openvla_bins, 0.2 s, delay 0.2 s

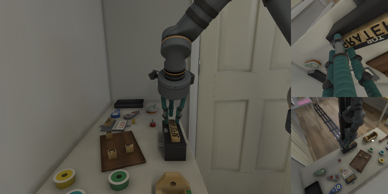R 99 80 634, 6 74 67, -3 67 -74, 30. Base. Camera 320, -4 -97 -25

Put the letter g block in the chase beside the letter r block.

128 128 128 128 128 128 90 128 128 128
